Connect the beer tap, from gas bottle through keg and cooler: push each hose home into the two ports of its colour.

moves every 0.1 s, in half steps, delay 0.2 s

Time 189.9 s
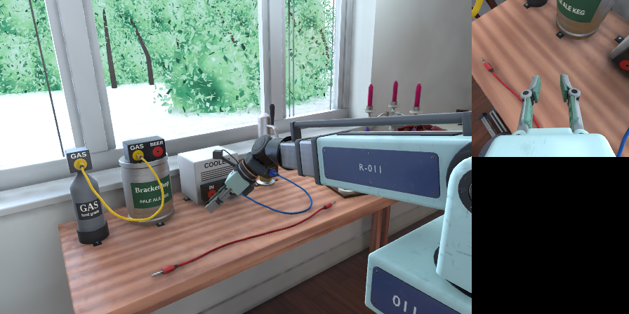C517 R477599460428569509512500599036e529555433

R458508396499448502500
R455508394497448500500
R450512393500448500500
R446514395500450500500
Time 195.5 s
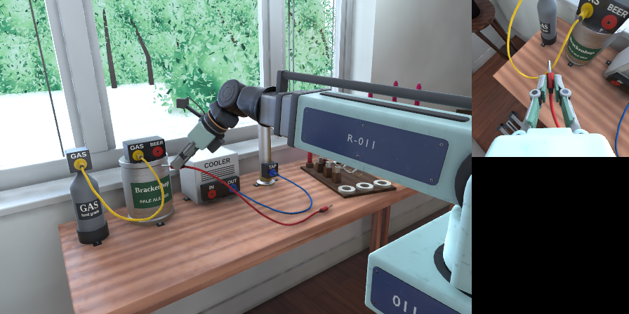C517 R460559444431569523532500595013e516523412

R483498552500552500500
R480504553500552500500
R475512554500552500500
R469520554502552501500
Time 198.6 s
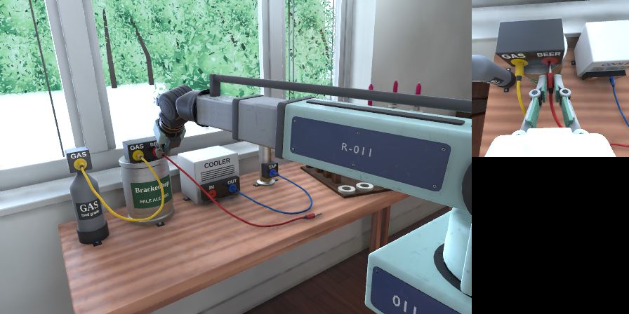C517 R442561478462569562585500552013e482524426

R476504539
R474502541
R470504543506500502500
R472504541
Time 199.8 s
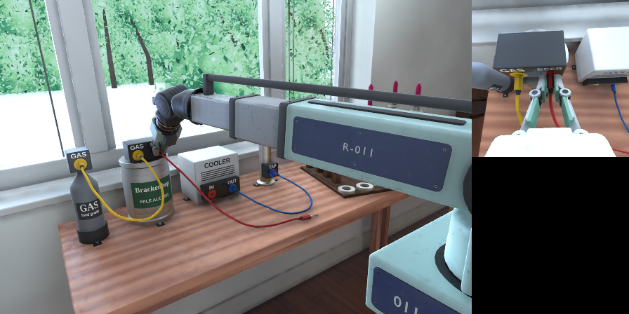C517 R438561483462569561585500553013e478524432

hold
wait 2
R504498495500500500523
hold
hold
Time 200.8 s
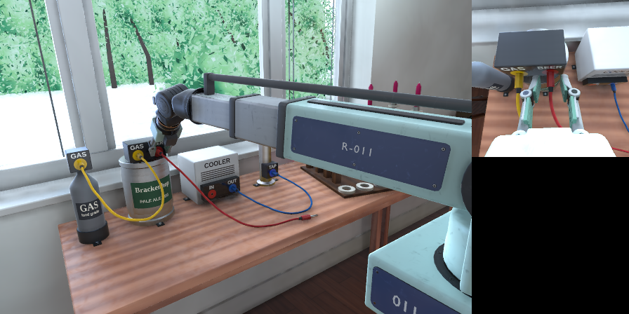C517 R439561483462569561585500553036e479524431

hold
R508492493
R519484484500502500500
R543470470500510500500
R570464457500518500500
R598466453500530500500
R619476454500540500500
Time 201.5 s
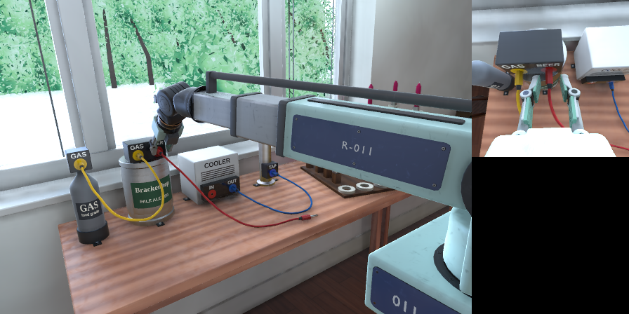C517 R441559481463569562585500552036e480522429

R628494466500548500500
R629512474500552500500
R623526482500554500500
R618536486500554500500
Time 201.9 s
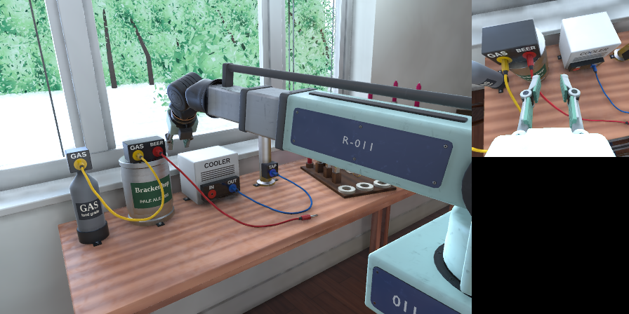C517 R457555474474569567593500536036e490519419

R614544488500554500500
R612552491501554498500
R608556493501554498500
R605562493501554498500
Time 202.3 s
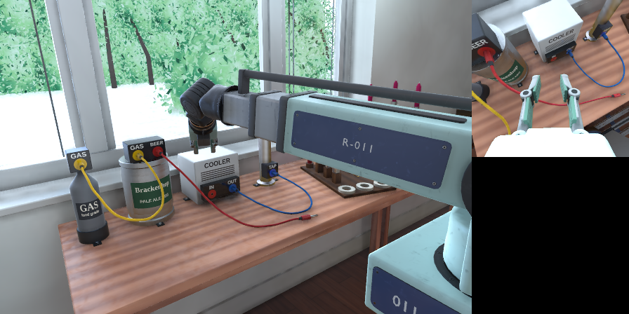C517 R476560471494569572600501508036e497523413

R603564492500554500500
R603566492500554500500
R603568492500556500500
R603572492498554499500
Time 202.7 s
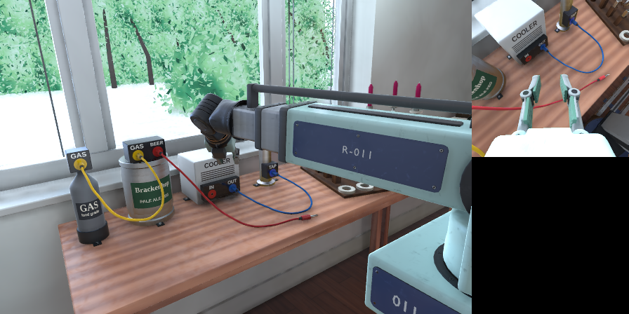C517 R492569470514569571598500480036e502530412

R602574494498554499500
R605576493498554499500
R608578496500554500500
R610578497500554500500
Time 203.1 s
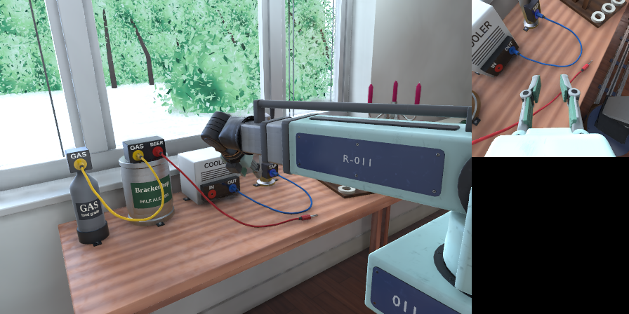C517 R508579469534569564588500453036e506539415

R615582503500552500500
R615582506500548500500
R603574512500540500500
R586560515500530500500
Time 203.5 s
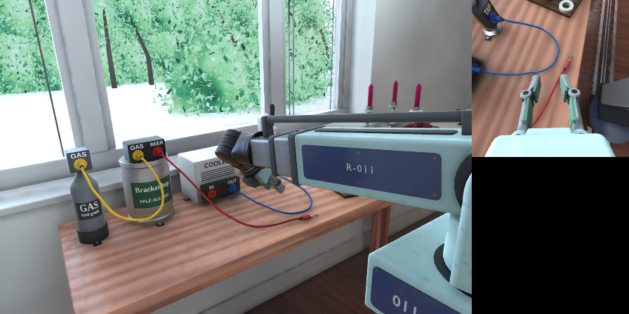C517 R525592469550569552571500430036e512549420

R562542514
R542530514498510499500
R527520510
R520514510
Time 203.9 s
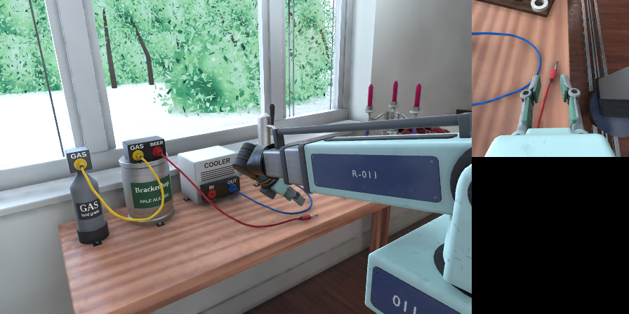C517 R540602471559569542557501418036e519558427

R514508508
hold
R505502504
R502502501
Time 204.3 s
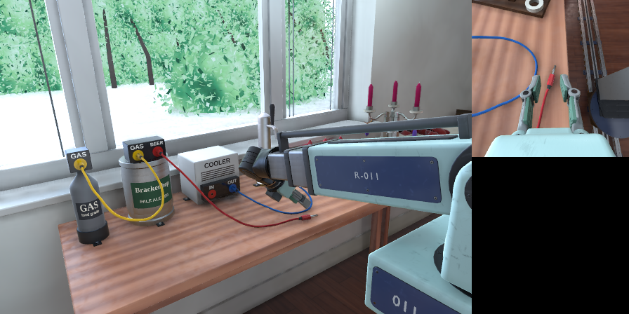C517 R543605473560569540556500417036e522560429

hold
hold
hold
R502508504
R505518506
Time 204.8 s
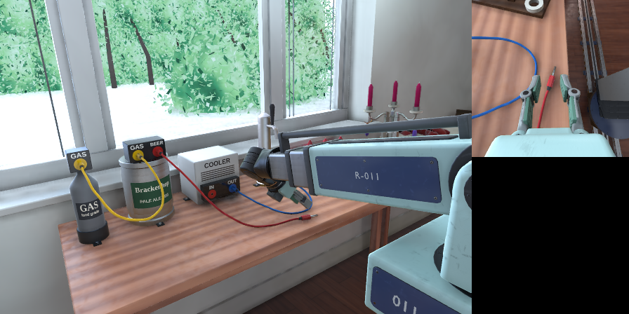C517 R544605473560569540556500417036e522560429

R508536509502500501500
R510550510
R508554506
R506552505
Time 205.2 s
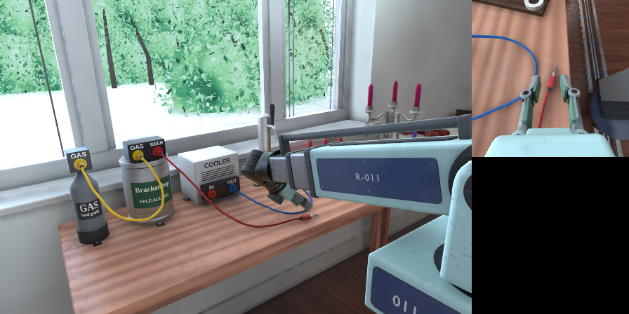C517 R545608474560569540556500417036e523562430

R503542502
R502530501
R500518500
hold
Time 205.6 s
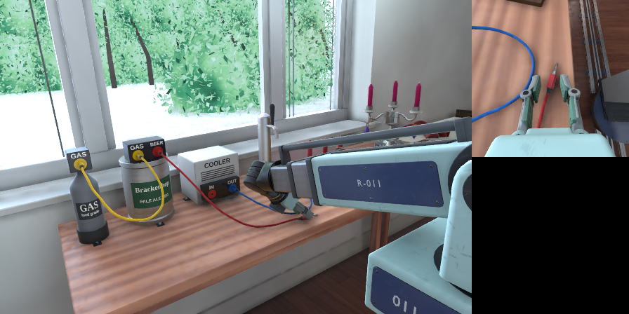C517 R546616475560569541556500417036e524569431

hold
R500502500500500500464
R500500500
hold
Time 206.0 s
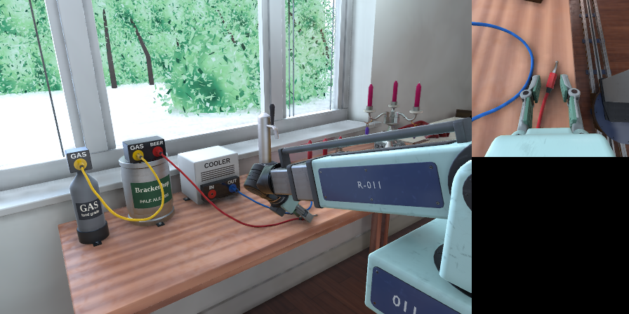C517 R546617475560569541556501417036e524571431

hold
hold
hold
hold
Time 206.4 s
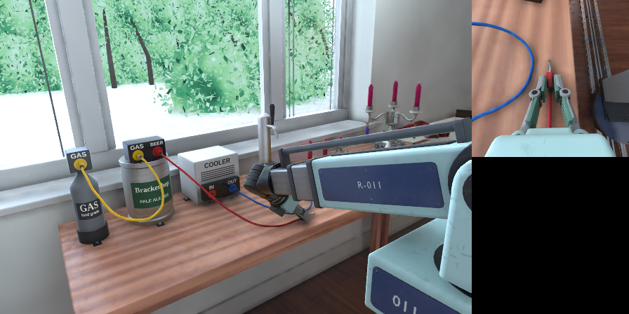C517 R546617475560569541556501417013e524571431

hold
R500488497500498500500
R498474496500496500500
R494444491500492500500
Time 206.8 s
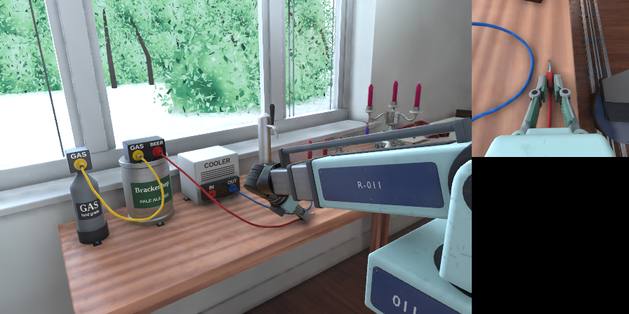C517 R546617475560569541556501417013e524571431

R488420486500484500500
R475408484500472500500
R459408484500462500500
R446424489500454500500
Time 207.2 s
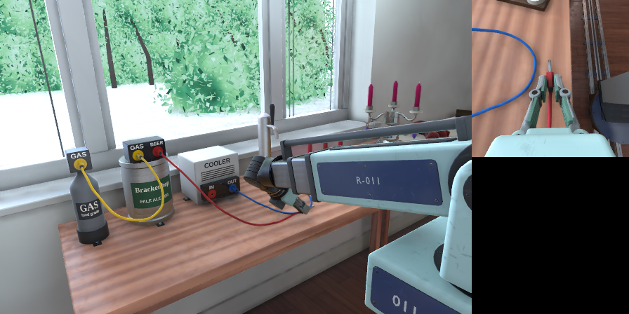C517 R545609473558569543560500420013e524565429

R436442492500450500500
R431462498501448498500
R427476500500448500500
R425486506500448500500
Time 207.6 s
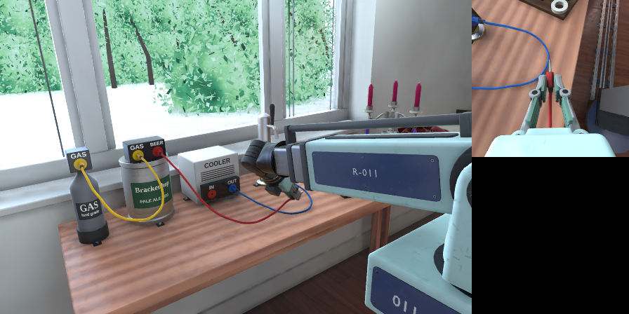C517 R537597472546569555577500436013e524554420

R424492508502448501500
R424498511502446501500
R423504513502446501500
R425510516500446500500
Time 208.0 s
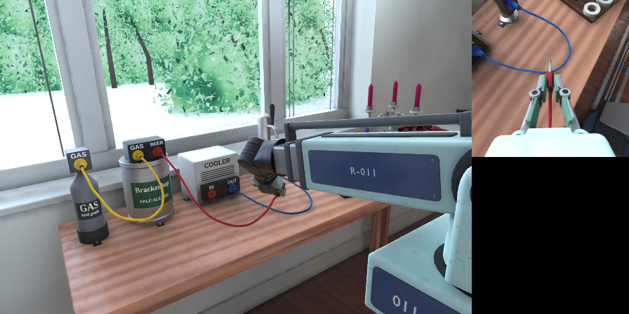C517 R525595472529569566591500459013e523552415

R426514519500448500500
R426520522500448500500
R428522523500448500500
R428526526500448500500
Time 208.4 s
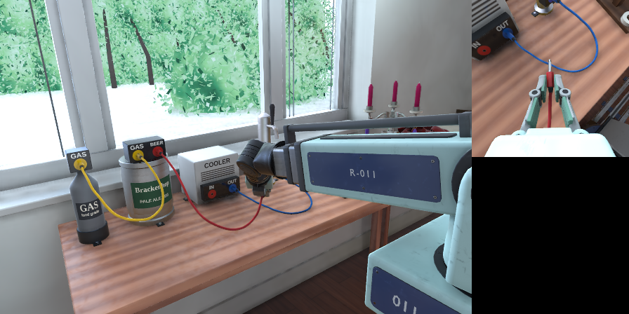C517 R514597475510569572599500487013e523553414

R428530529499446502500
R429536532499446502500
R431540536500446503500
R432542541502448501500
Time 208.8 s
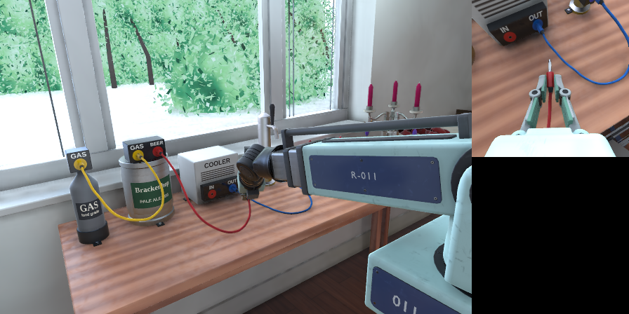C517 R502601479490569571599500514013e522556417

R432544547502450501500
R438542549500456500500
R447536548500466500500
R460526540500476500500
